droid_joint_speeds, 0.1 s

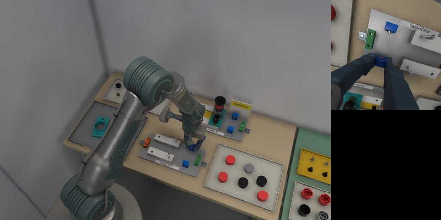R joints 10 38 116 0 26 -21, 508 -86 52, 0 0 -100, -19 98 0, 25. Torso joints 249. Base. Camera -148 -421 1261, 50 35 -79, 55 -84 -2

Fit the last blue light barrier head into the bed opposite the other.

[-0.01, 0.04, -0.01, 0.00, -0.03, 0.01, 1.00, 0.000, 0.000, 0.000, 0.00]
